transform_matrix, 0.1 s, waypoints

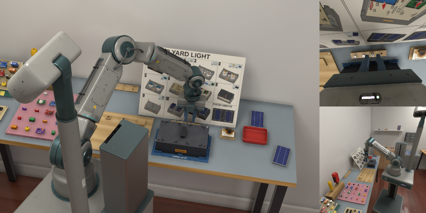R -125 -548 45, 0 0 -100, -95 -31 0, 21. Base. Camera -643 791 1453, 32 -65 -69, -88 -47 3
matrix: 0.312 -0.950 0.001 -0.125 -0.950 -0.312 0.004 -0.548 -0.004 -0.002 -1.000 0.045; gripper: 0.021
base: 0.000 0.000 0.000

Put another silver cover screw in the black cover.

matrix: 0.305 -0.952 0.005 -0.126 -0.952 -0.305 0.001 -0.547 0.001 -0.005 -1.000 0.036
